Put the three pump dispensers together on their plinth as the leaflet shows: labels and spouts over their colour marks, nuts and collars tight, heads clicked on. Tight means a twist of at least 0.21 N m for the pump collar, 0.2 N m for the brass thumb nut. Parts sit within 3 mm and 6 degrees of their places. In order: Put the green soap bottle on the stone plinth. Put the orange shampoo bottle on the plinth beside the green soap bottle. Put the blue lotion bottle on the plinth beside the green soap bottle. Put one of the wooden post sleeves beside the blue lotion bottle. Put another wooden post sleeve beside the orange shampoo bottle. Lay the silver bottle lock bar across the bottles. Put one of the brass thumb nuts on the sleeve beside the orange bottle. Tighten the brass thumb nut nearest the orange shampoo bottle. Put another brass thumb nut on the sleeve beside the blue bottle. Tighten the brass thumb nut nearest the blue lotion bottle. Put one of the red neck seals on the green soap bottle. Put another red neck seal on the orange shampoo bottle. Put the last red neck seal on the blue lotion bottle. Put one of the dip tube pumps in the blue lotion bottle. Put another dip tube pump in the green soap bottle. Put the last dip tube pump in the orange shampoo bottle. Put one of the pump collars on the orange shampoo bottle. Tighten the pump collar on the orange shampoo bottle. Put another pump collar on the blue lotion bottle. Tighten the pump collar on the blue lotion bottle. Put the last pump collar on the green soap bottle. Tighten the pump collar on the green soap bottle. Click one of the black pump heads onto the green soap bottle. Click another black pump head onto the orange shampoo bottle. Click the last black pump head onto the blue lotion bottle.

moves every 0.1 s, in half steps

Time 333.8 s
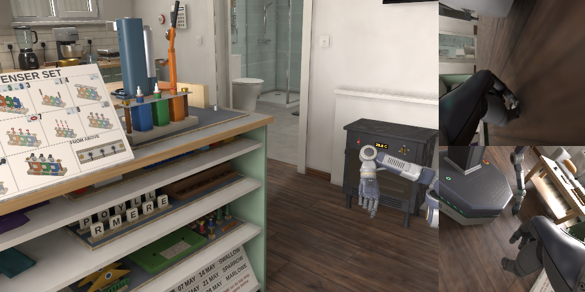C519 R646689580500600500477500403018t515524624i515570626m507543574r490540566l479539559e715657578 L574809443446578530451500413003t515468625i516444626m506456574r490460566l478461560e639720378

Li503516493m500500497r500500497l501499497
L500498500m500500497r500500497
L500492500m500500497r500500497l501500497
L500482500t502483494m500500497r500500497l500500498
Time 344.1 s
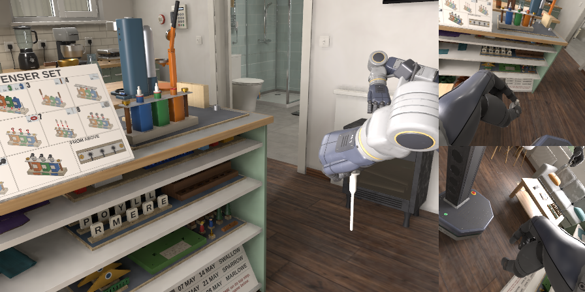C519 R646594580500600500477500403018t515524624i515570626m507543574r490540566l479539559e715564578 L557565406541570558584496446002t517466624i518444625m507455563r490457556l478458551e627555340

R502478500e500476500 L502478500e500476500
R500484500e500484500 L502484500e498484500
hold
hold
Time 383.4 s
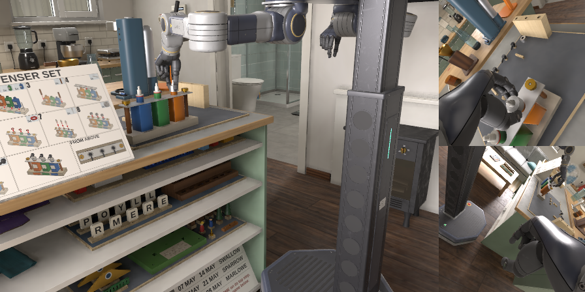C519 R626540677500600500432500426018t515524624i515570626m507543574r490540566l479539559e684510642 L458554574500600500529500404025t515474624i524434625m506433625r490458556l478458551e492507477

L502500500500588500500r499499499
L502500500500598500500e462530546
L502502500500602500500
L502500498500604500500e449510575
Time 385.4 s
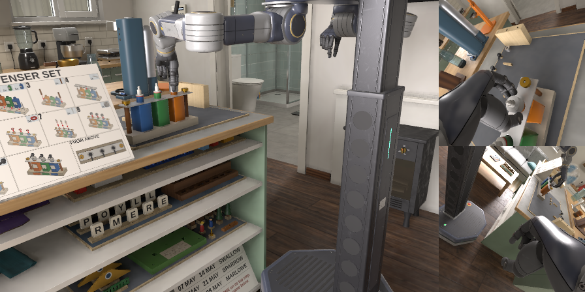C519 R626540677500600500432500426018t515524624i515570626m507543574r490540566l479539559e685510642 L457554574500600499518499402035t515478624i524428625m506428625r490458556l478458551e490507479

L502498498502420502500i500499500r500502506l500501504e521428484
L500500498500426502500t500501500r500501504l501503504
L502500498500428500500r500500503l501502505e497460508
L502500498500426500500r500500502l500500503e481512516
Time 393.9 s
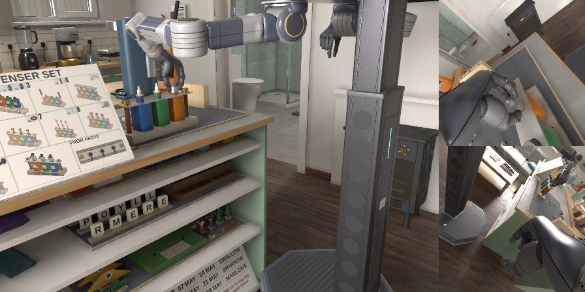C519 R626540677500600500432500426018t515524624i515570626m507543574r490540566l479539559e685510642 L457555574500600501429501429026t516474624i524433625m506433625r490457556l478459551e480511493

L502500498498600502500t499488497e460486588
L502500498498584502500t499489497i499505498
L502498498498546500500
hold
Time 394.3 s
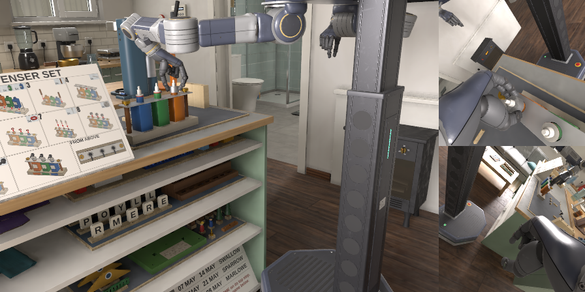C519 R626540678500600500432500426018t515524624i515570626m507543574r490540566l479539559e685510641 L458555575500600501405501470026t515474624i524434625m507433625r490457556l478459551e474509508

Lt500487497i499506499
Lt500484496i499507498m499508497
Lt500490498i499504499m500505498
Lt500499500i500501500m500501500
L500500498500482500500t500502500i500499500m501499500
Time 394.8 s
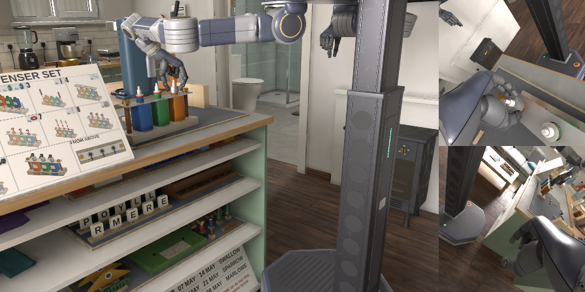C519 R626540677500600500432500426018t515524624i515570626m507543574r490540566l479539559e685510641 L458555574500600500405500470027t515474624i523433625m506433625r490457556l478459551e474509508

L500500498500442500500t500503500i500497500m500497500e517504450
L502500496500406502500t500503500i500496500m500496500
L502500496500392502500e545504405
L502498496500392500500
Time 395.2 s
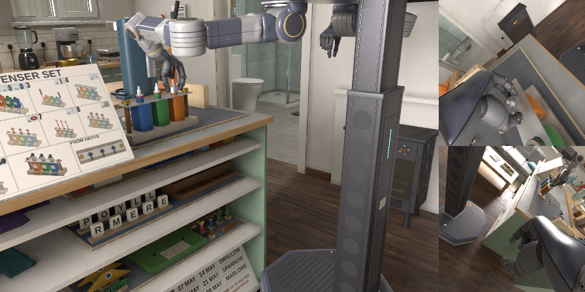C519 R626540677500600500432500426018t515524624i515570626m507543574r490540566l479539559e685510641 L457555574499600499438499422034t515478624i524430625m506429626r490457556l478459551e480510493

L502498498502392500500t500501500i500499500m500498500r500502504l500500502e553486421
L500498500502394502500i500499500r500501503l500501503
L500498500502406502500i500499500r500502507l501502506e542438452
L502500498502416500500t500501500i500499500r500500504
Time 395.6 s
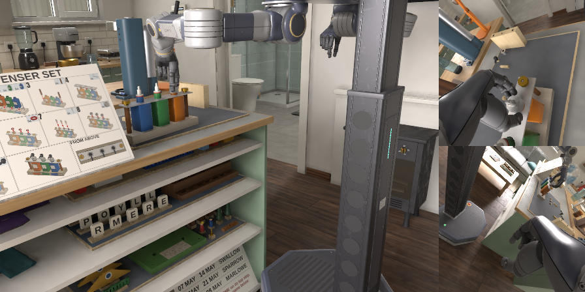C519 R626540677500600500432500426018t515524624i515570626m507543574r490540566l479539559e685510642 L457555574500600499510499400036t515478624i524428625m507427626r490458560l478460554e490502479

L502500498500422500500i500499500r500500504l500500503e521410492
L502498498500428500500r500500502l500500502e511428505
L502498500500432500500r500500502l500500502e499472506
L502500500500428500500l501501502e483518510
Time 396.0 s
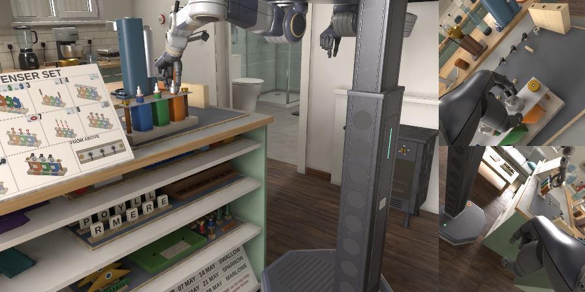C519 R626540678500600500432500426018t515524624i515570626m507543574r490540566l479539559e684510642 L457555574500600499560499420037t515479624i524427625m507427626r490459564l478460558e493489479

L500500498500420502500r500500501e466556523
L498498498500414502500r500501501e454560541
L498498498500404502500
L500498500500394500500t500497500i500503500m500504500r500501501
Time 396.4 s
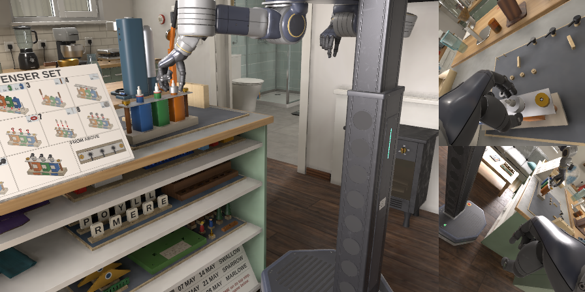C519 R626540677500600500432500426018t515524624i515570626m507543574r490540566l479539559e684510642 L457555574500600500596500472037t515479624i524427625m507427626r490459565l479461559e484499487

L502498500498390500500t500495500i500504500m500506500e440492610
L502500498498396500500i500504500e454484611
L502498498498432500500t500496500i500504500m500504499
L502498496498472500500t501496499i500502500
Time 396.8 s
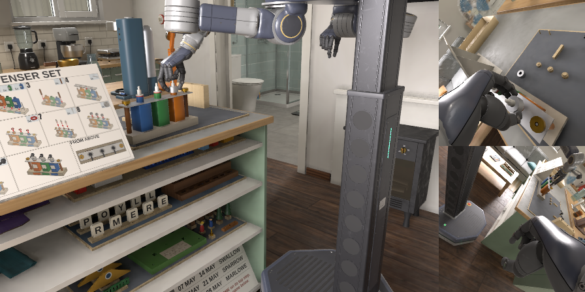C519 R626540678500600500432500426018t515524624i515570626m507543574r490540566l479539559e685510642 L457554575500600501592500539029t514475624i524432625m507432626r490460566l479461559e474497507

Lt502484496i499507499m499509497r500500498l500499498
L501500494498504498500t503480494i499508497m499510496r500500497l501500497
L502500498498540498500t502483495i499508498e511494465
L500500498500580500500t502483496i499508498m500510497r500500497l501499497e531492425
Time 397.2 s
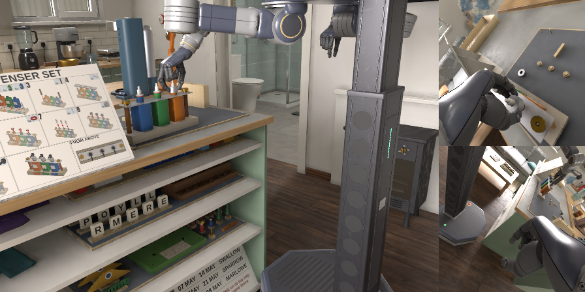C519 R626540678500600500432500426018t515524624i515570626m507543574r490540566l479539559e685510641 L457555575501600499595500531025t516473624i524433625m506433625r490460563l479461557e475496505

L502500496502598500500i499509498r500500497l501500498
L502500496502602500500t500481495l500500498e556506398
L502500498500598500500r500500497l500500498
L502500500500592500500t499483495i499508498m500508497l500500498
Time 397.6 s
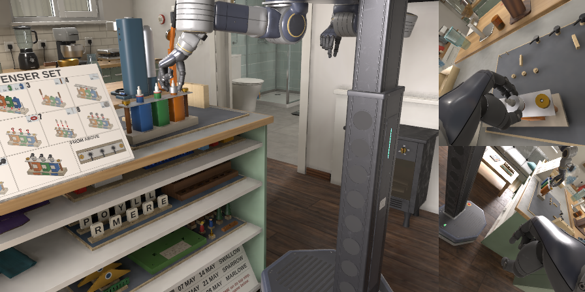C519 R626540677500600500432500426018t515524624i515570626m507543574r490540566l479539559e685510642 L457555574500600499591499459025t516473624i524433625m506434625r490460560l479461554e486497485

L500500500502586500500t499486496i499507498m500507497r500499497l500499498
L500500500502582500500t499488497i499506499m500507498l500499498
L502500498502578500500t499489497i499505499m500506498r500499498
L502500498502580498500r500499499l500499499
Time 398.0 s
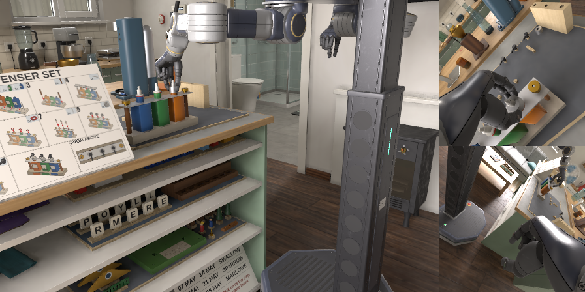C519 R626540677500600500432500426018t515524624i515570626m507543574r490540566l479539559e684510642 L457555574500600499551499414025t515474624i524433625m506434625r490459557l478459552e492503477

L500498500502582500500t499490498r500499499l500499499e491566511
L500498500502570500500i499505499r500499499e483576528
L502498498500540500500m500505499r500499499
Li499504499r499499499
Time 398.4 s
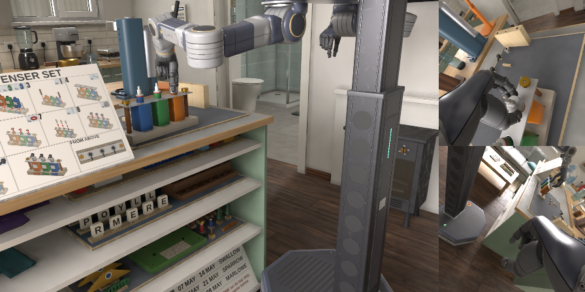C519 R626540677500600500432500426018t515524624i515570626m507543574r490540566l479539559e684509642 L457555575500600500506500400026t515474624i524433625m506434625r490458556l478458551e490516480

Lt499490498
Lt499491498
Lt499492498m500504498
hold
Lt499485496i499507498m500507497r500500501l501500501
Lt500477493i499511497m500511496
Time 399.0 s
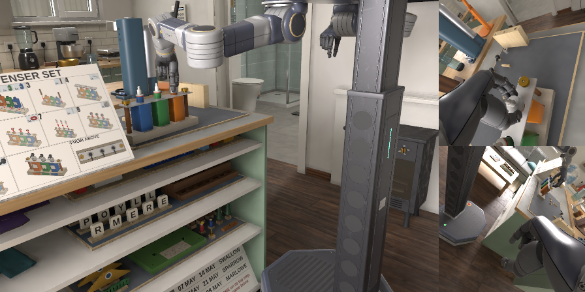C519 R626540677500600500432500426018t515524624i515570626m507543574r490540566l479539559e685510642 L457555574500600500506500400026t515474624i524433625m506433625r489457556l478458551e490516480

L502500498500518500500t501474491i498512496m500513495
L502500498500540500500r500499499
L500498500500554500500t500475491i498513496l500500499
L500498500500558500500m500513495
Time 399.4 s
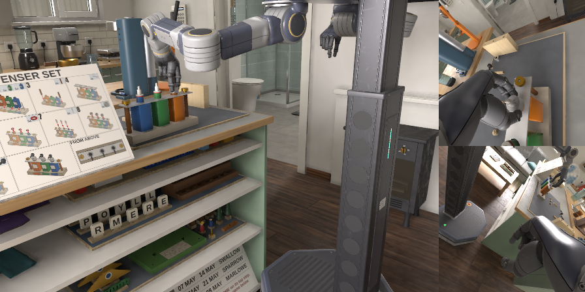C519 R626540677500600500432500426018t515524624i515570626m507543574r490540566l479539559e685510642 L457555574500600499481499402024t516473624i523433625m506434625r490457556l478458551e487518484

L502498500502558500500e472498539
L502498498500558500500
L504498498500558500500t496477492m500511496
L504498498500558500500
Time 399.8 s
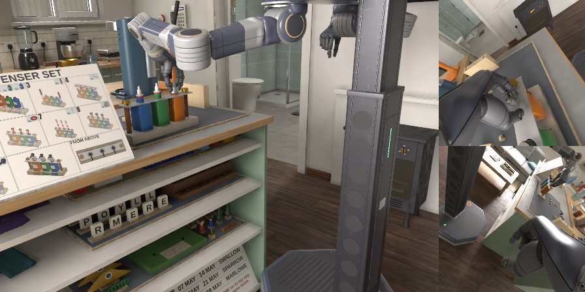C519 R626540677500600500432500426018t515524624i515570626m507543574r490540566l479539559e685510642 L457555574499600500446500416024t520473624i523433625m506435625r490457556l478458551e481518493

L502498498500542500500t491477493i499512497m500509497
hold
L504498498500506500500t487478492
Lt485480493m501507497
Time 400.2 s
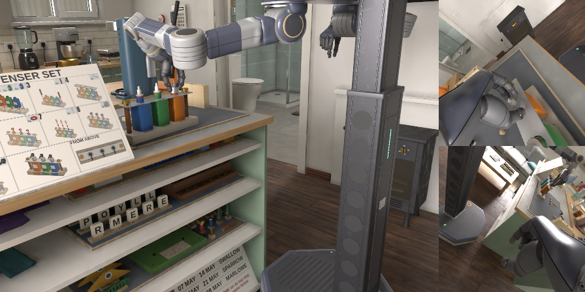C519 R626540677500600500432500426018t515524624i515570626m507543574r490540566l479539559e685510641 L457555575500600500428500430024t523473624i523432625m505436625r490457556l478458551e479518497

Lt492483494i499511497m501506497
Lt494492498i500505499m501503499
Lt501500500i500499500m500501500
Lt502501500i500497500m499499500
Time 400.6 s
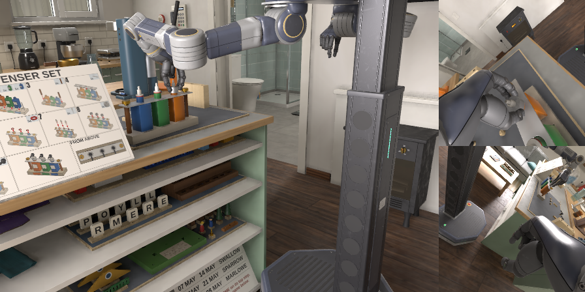C519 R626540677500600500432500426018t515524624i515570626m507543574r490540566l479539559e685510641 L457555575500600500428500431026t522474624i524433625m506434626r490457556l478458551e479518498

Lt501502500i500496500m499498500
L500488498t500503500i500495500m500496500e498486500
L500474498t497505500i500496500m500493500r500501502l500501501
L500456504500496500500t495504500i500498500m501495500r500500504l501502505
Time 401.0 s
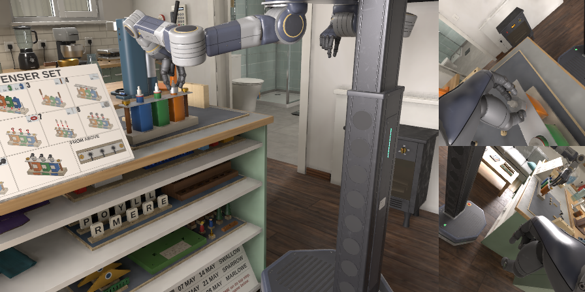C519 R626540677500600500432500426018t515524624i515570626m507543574r490540566l479539559e685510642 L457552575500600500427500431034t522477625i524428625m505430626r490457556l478459551e478515498

L502444516500490500500t494501500i500501500r500501504l500501504
L499452536500482500500t495504500i500497500m501496500r500502507l500501503
L497474557500472500500l501502503e488478523
L497496569500466500500t498503500r500500503l501502503
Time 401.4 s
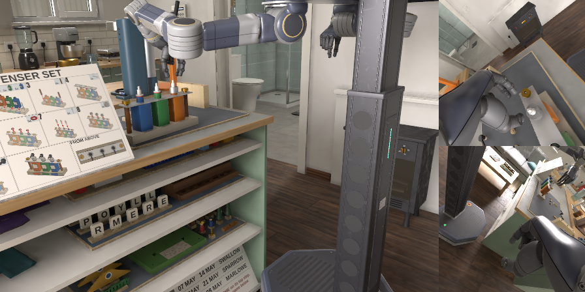C519 R626540677500600500432500426018t515524624i515570626m507543574r490540566l479539559e685510642 L457543582500600500437500422042t516482625i524425625m506425626r490459563l478461556e476510501

L497508573500464500500r500500502
L497516571500462502500r500500502l500500502
L497520571500462502500
L497524571502464500500e491500531
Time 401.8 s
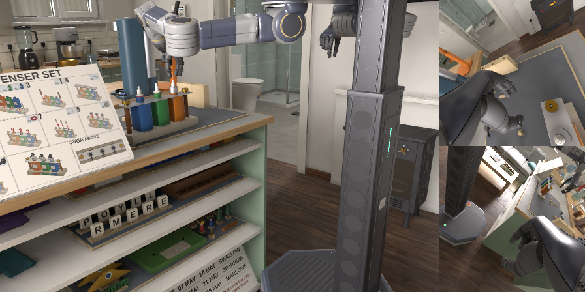C519 R626540677500600500432500426018t515524624i515570626m507543574r490540566l479539559e685510642 L456546598500600499461499408044t515483625i524424625m506424626r490459566l479462559e474510508

L497528571502464502500l500499501e491494531
L497530571500464502500
L497530571500464502500
L497532571502464502500
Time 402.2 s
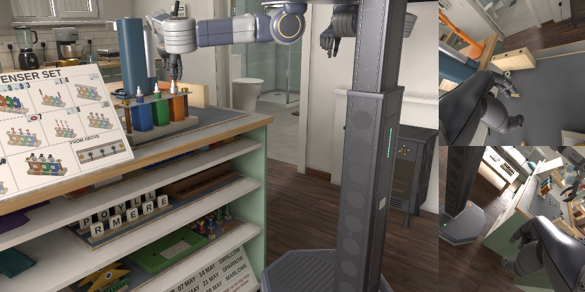C519 R626540677500600500432500426018t515524624i515570626m507543574r490540566l479539559e685510641 L455552615500600499487499401044t515483625i524424625m506424626r490459566l478461559e472509516

L497534571502462502500
L497536569500462502500
L495536569500464502500e496488563
L495536571502464502500
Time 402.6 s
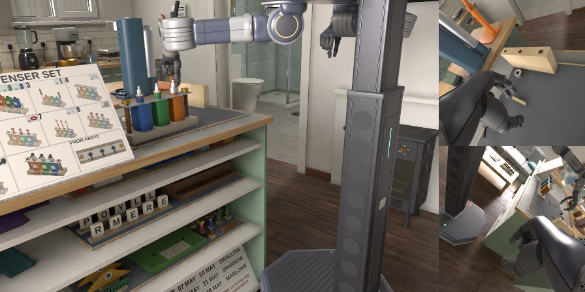C519 R626540677500600500432500426018t515524624i515570626m507543574r490540566l479539559e685510641 L454560630500600499515499401044t515483625i524424625m506424626r490459566l478461560e471508528

L495538571502462502500
L497540571500462500500
L497540571500464500500
L495542571500464502500e521504588
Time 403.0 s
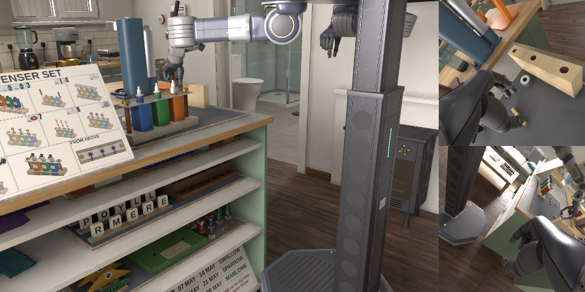C519 R626540678500600500432500426018t515524624i515570626m507543574r490540566l479539559e685510641 L453568647501600499541499409044t515483625i524424625m506424626r490459566l478461560e472508545

L495542569500464502500e527508594
L496540567500464502500e535514593
L496540565500464502500e545520592
L495532551500472502500
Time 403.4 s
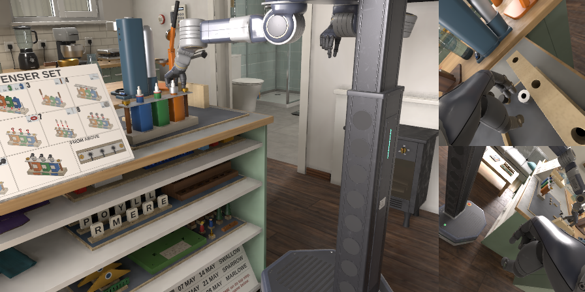C519 R626540678500600500432500426018t515524624i515570626m507543574r490540566l479539559e685509641 L452577662501600499564499423044t515483625i524424625m506424626r490459566l478461560e480511565

L497522532500482502500
L497512514500490502500
hold
hold
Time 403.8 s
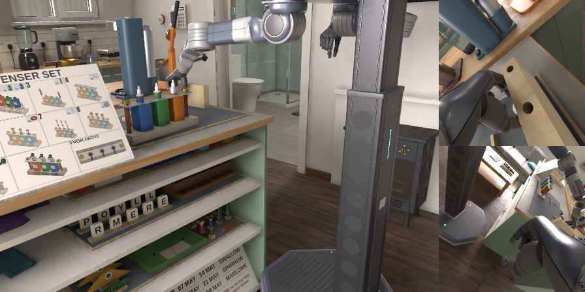C519 R626540678500600500432500426018t515524624i515570626m507543574r490540566l479539559e685509641 L452580667500600499570499429044t515483625i524424625m506424626r490459566l478461560e484513572

hold
L500508496502498500500t500498500i500501500m500501500
L500516496
L499522494t500499500
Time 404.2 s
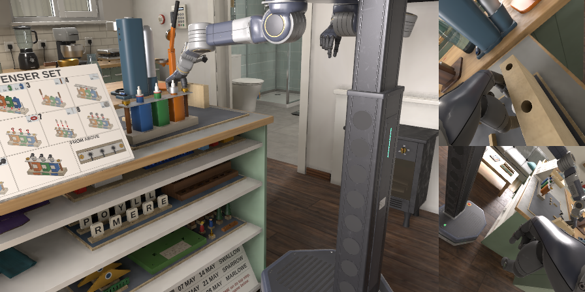C519 R626540678500600500432500426018t515524624i515570626m507543574r490540566l479539559e685509641 L452582667500600500571500430042t515482625i524425625m506425626r490459566l478461560e484514572

L502522496t500497500i500504500m500504500
L502520496502500502500t500496499i500502500m500503499
L502516496t500497500i500503500m500503500
L500508496t500495499i500502499m500503499
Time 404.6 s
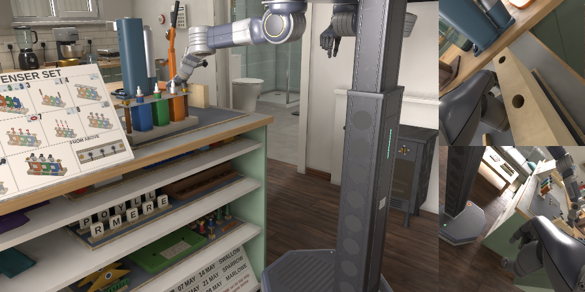C519 R626540678500600500432500426018t515524624i515570626m507543574r490540566l479539559e685509641 L452587667500600501571501430036t515478624i524427625m506428625r490459566l478461560e485517572

Lt500501500i500501500m501500500
Lt500501500m500499500
L502498498t500498500i500503500m500504500
Li500504500
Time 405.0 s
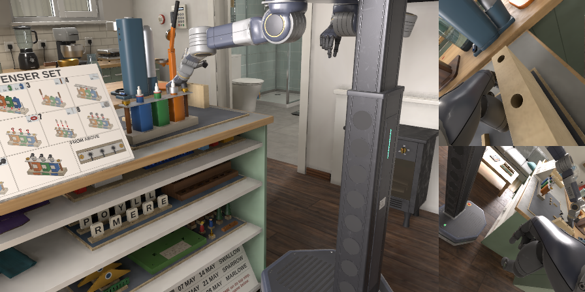C519 R626540678500600500432500426018t515524624i515570626m507543574r490540566l479539559e685509641 L452587667500600501571501430034t515478624i524429625m506429625r490459566l478461560e485517572

Lt500496500i500505500
Lt499500500i500504500
Lt499501500i500504500m500499500
Lt500498500i500501500m500501500
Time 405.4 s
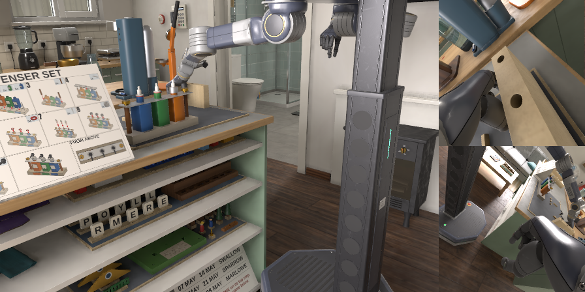C519 R626540678500600500432500426018t515524624i515570626m507543574r490540566l479539559e685509641 L452587667500600501571501430029t515477624i524434625m506432625r490459566l478461560e485517572

Lt501490498i500502499m500504499r500500498l501500498
Lt502486497i499504499m500506498r500500497
Lt501490498i499503499m500504499l501499497
Lt501490498i499505499m500506498r500500497
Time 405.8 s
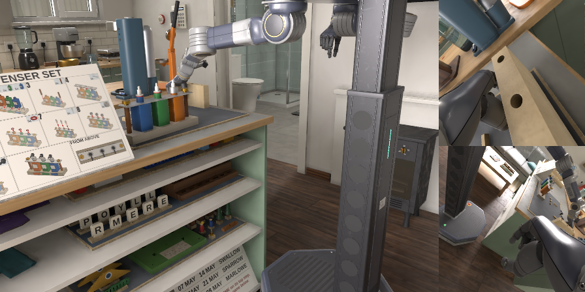C519 R626540678500600500432500426018t515524624i515570626m507543574r490540566l479539559e685509641 L452587667500600501571501430027t516474624i524433625m506432625r490459564l479461557e485517572

Lr500500497l501500498
Ll500500498
Lr500500497l500500498
L500496496t501489498l500500498
L500484496r500499497l500499498
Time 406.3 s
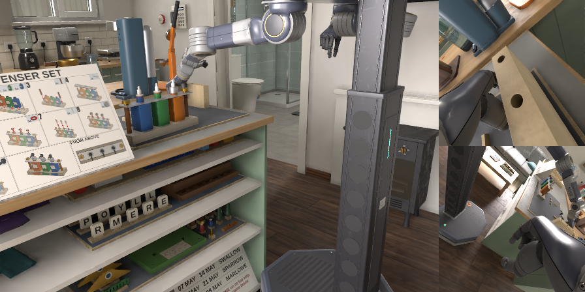C519 R626540678500600500432500426018t515524624i515570626m507543574r490540566l479539559e685509641 L452587667500600501571501430026t515474624i524434625m507433625r490459560l479460554e485517572

L499468490500498500500i499506498r500499497l500499498
L497454464500494500500t501488497l500499498e475462466
L492444436500490500500m499506498r500499498
L488442415500488500500t501487497m499507498l500499499
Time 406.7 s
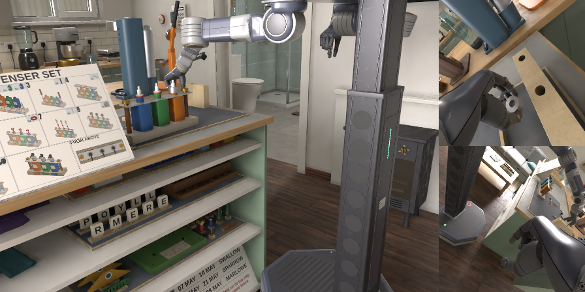C519 R626540678500600500432500426018t515524624i515570626m507543574r490540566l479539559e685509641 L451576658499600501575501433026t516474624i523434625m506433625r490458557l478459552e480509565

L485446405500486500500
L484450399498484500500t501487497r499499499e472454416
Re498498504 L486452399498484498500e478458420
L486454399500484498500e484464417
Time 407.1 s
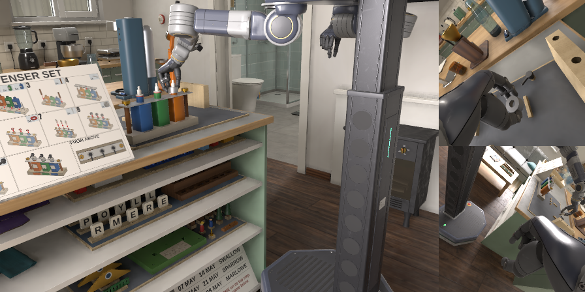C519 R626540677500600500432499426018t515524624i515570626m507543574r490540566l479539559e685510641 L448567640499600500581501441026t516474624i523434625m506433625r490457556l478458551e473500546

L484454399500482500500e492458414
L486460395500482500500e498464418
L486460397500484498500e504466417
L484462397498484498500e506486415
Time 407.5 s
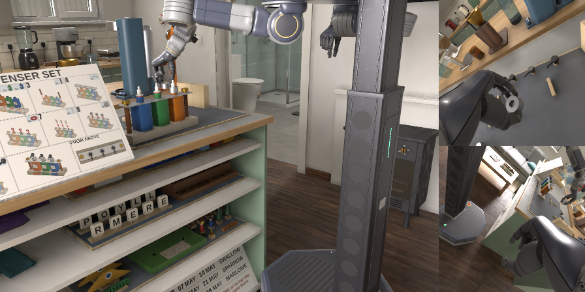C519 R626540677500600500432500426018t515524624i515570626m507543574r490540566l479539559e685509641 L444557615499600501588502453026t516474624i523434625m506433625r489457556l478458551e472492526

L484462395498482500500e509504411
L486464395500482500500e513518410
L486464395500484500500e520514414
L484466397500484500500e527498421
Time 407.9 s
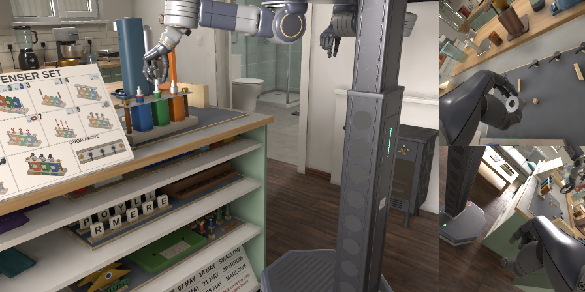C519 R626540677500600500432500426018t515524624i515570626m507543574r490540566l479539559e685509641 L440549593498600501594502465026t516474624i523434625m506433625r489457556l478458551e475494506

L484468397500482500500e535482422
L486470395500482500500
L486470395500484500500
L486472395498484498500
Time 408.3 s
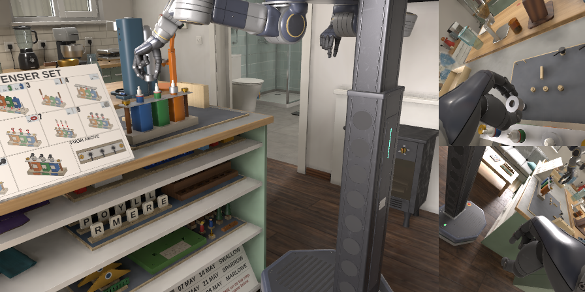C519 R626540677500600500432500426018t515524624i515570626m507543574r490540566l479539559e685509641 L437543570498600501597503478026t516474624i523434625m506433625r489457556l478458551e484491489

L486476395498482498500e550488437
L486484397500482500500e553490441
L487492403500484502500e551498447
L491510431500490500500e535508465
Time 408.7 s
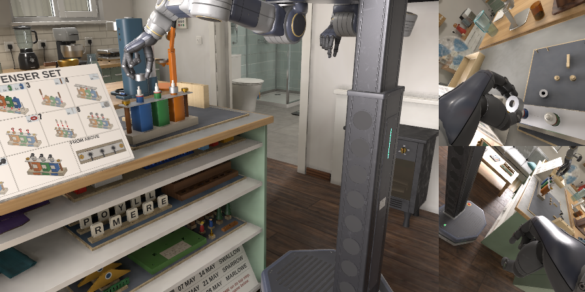C519 R626540677500600500432500426018t515524624i515570626m507543574r490540566l479539559e685509641 L434540549497600500599503490026t516474624i523434625m506433625r489457556l478458551e495489476

L494526460500494500500
L496536482
L499536494
L502520498
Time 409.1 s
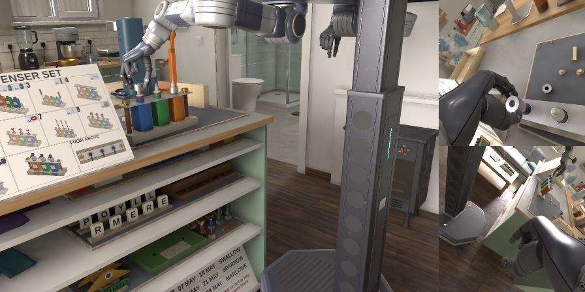C519 R626540678500600500432500426018t515524624i515570626m507543574r490540566l479539559e685509642 L433548546498600500600502492026t516474624i523434625m506433625r489457556l478458551e497494473

Lt500487497
hold
hold
L500500500498500498500
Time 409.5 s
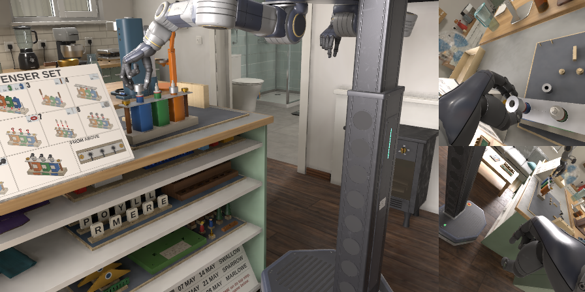C519 R626540677500600500432500426018t515524624i515570626m507543574r490540566l479539559e685509641 L433548546498600500600502492026t515474624i523434625m506433625r489457556l478458551e497494473

L500502502498500496500
L502508500498500496500
L502514498498498498500
L502512498500488500500
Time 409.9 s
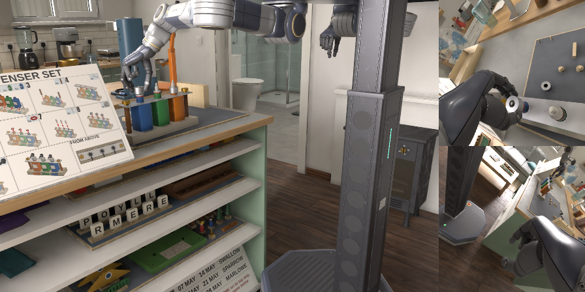C519 R626540677500600500432500426018t515524624i515570626m507543574r490540566l479539559e685509642 L433550546500600498600500493026t515474624i523434625m506433625r489457556l478458551e496494474

L502506498500476500500e485494513
L502504500500468500500
L500502500500466502500
L500502500500466500500e478490524
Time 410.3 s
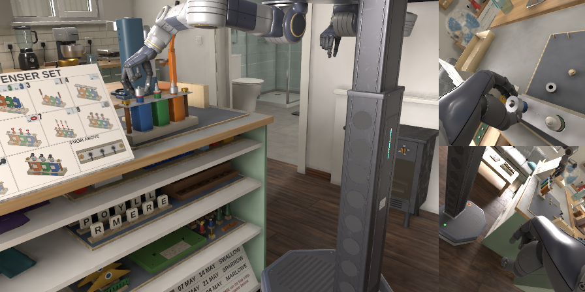C519 R626540677500600500432500426018t515524624i515570626m507543574r490540566l479539559e685509641 L433551546500600498599501517026t515474624i523434625m506433625r489457556l478458551e492493478

L500502498500464500500
L502502498500464500500
L502502498500464500500
L502502498500464500500
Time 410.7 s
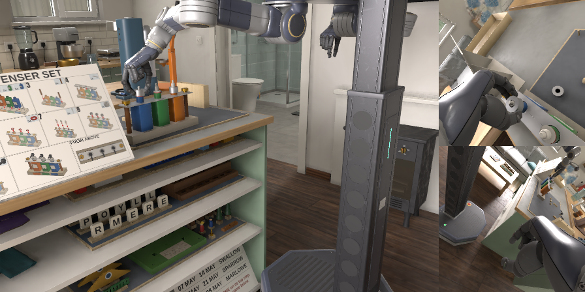C519 R626540677500600500432500426018t515524624i515570626m507543574r490540566l479539559e685509641 L433552546500600499590500543026t515474624i523434625m506433625r489457556l478458551e487493484

L500502498500464500500e477498532
L500502498500464500500
L502502498498466500500
L502504500500466500500
